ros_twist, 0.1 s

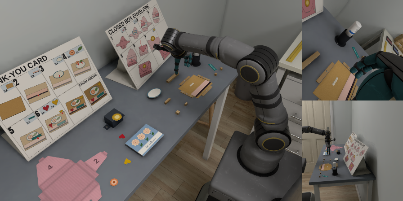R 468 -159 134, 0 0 -100, -15 -99 0, 62, tips 13 2 104, 18 77 105, 3 77 105. Base. Camera 129 651 765, 38 -62 -69, -85 -52 0

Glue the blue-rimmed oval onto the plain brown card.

twist: {linear: {x: 0.070, y: 0.064, z: -0.022}, angular: {x: 0.02, y: -0.02, z: 1.36}}
gripper: {position: 0.062}
thumb: {thumb_x: 0.000, thumb_y: 0.000, thumb_z: 0.000}
index: {index_x: 0.000, index_y: 0.000, index_z: 0.000}
middle: {middle_x: 0.000, middle_y: 0.000, middle_z: 0.000}
cmd_vel: {linear: {x: 0.000, y: 0.000}, angular: {z: 0.00}}
